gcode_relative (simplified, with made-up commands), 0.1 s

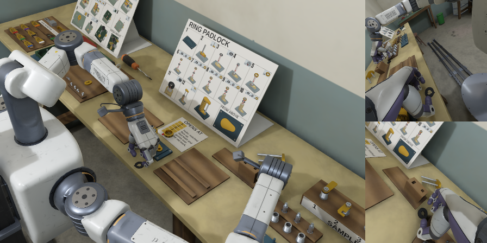R 544 -364 17, -6 15 -99, 94 34 0, 25, tips 16 19 106, 16 74 107, 7 44 75, -10 40 66, -21 39 60. L 334 -41 17, -16 0 -99, 0 100 0, 22, tips 17 -21 106, 17 -73 107, 6 -43 74, -10 -40 66, -21 -39 59. Base. Camera -173 -817 952, 51 57 -64, 76 -65 1

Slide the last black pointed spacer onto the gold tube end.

T1 G91 G1 X0.0 Y0.0 Z0.0 A0.0 B0.0 C0.0 S25.3
T2 G91 G1 X0.0 Y0.0 Z-2.0 A0.0 B0.0 C0.0 S21.8
